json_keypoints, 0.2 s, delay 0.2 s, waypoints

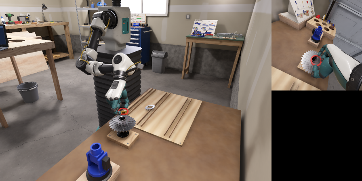R 451 -578 910, 28 0 -96, 4 -100 2, 24, tips 16 20 107, 17 73 108, 6 45 63, -11 43 56, -22 42 51. Base. Camera 801 -1041 1300, -47 76 -44, 85 52 0
{"arm": {"points": [417.9, -578.0, 1025.3, 450.6, -556.4, 909.8, 452.4, -600.3, 910.4], "thumb": [16.1, 19.9, 106.6], "index": [16.5, 73.1, 107.7], "middle": [6.3, 44.6, 63.0], "ring": [-10.5, 42.8, 56.3], "little": [-22.1, 42.0, 51.1]}, "base": [0.0, 0.0, 0.000]}

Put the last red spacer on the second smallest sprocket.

{"arm": {"points": [425.6, -592.8, 1013.5, 457.5, -578.6, 897.8, 459.0, -607.9, 898.3], "thumb": [16.6, 24.7, 105.3], "index": [17.4, 68.6, 105.8], "middle": [6.2, 44.8, 63.6], "ring": [-10.7, 43.1, 56.1], "little": [-21.7, 42.0, 51.0]}}
